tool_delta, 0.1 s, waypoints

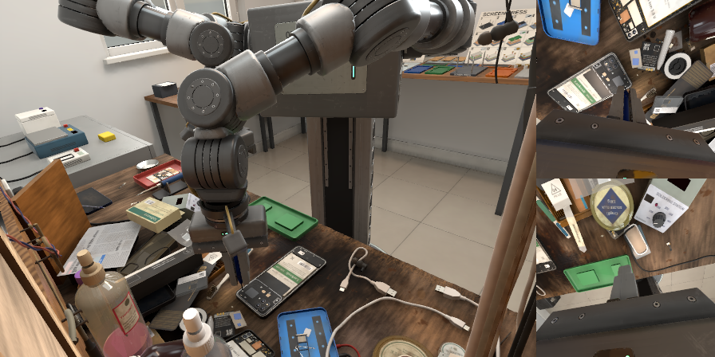R -108 332 635, 0 100 0, -68 0 73, 0. L -90 382 391, 0 100 0, -100 0 -2, 8. Base. Camera 425, -5 47 88, 99 11 0

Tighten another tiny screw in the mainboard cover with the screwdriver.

R500500500500500500500 L499501503500500513492 B500500500
